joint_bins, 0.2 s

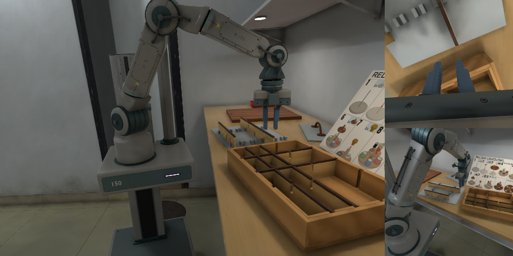R joints -42 27 35 97 -18 61 -76, 251 473 104, 0 0 -100, 37 93 0, 21. Torso joints 408. Base. Camera 900 85 313, -95 17 -27, 20 98 -6

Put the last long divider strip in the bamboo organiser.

122 131 135 128 122 128 114 49 128 128 128 128
